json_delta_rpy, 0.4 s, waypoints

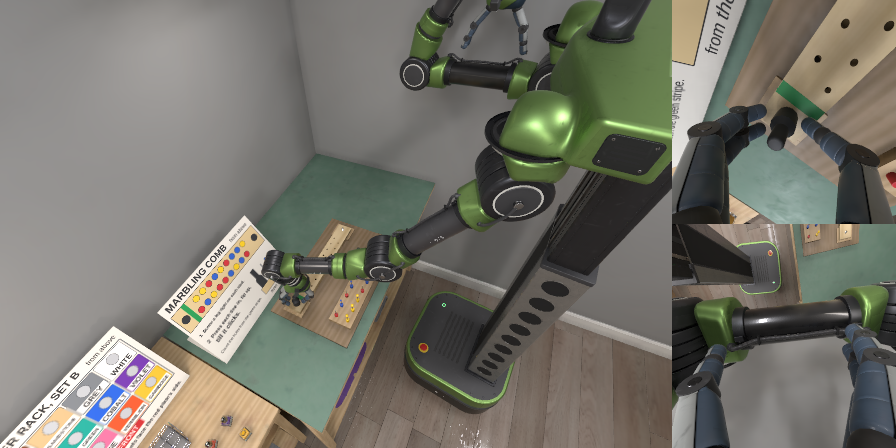R 260 -219 1526, 0 0 -100, 100 0 0, 126, tips 0 -75 146, 12 74 147, -12 74 147. L 583 442 852, 17 13 -98, -79 -58 -22, 38, tips 0 28 145, 12 -27 147, -12 -27 146. Base. Camera 77 759 1898, 42 -50 -76, -83 -55 -9

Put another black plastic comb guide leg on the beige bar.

{"right": {"position": {"x": 0.0, "y": 0.2, "z": 0.0}, "rotation": {"roll": -0.1, "pitch": 0.0, "yaw": 0.0}}, "left": {"position": {"x": 0.1, "y": -1.5, "z": 19.3}, "rotation": {"roll": -0.7, "pitch": 0.0, "yaw": 38.4}, "thumb": {"thumb_x": 0.0, "thumb_y": -0.1, "thumb_z": 0.0}, "index": {"index_x": 0.0, "index_y": -0.6, "index_z": -0.1}, "middle": {"middle_x": 0.0, "middle_y": 0.3, "middle_z": -0.1}}}
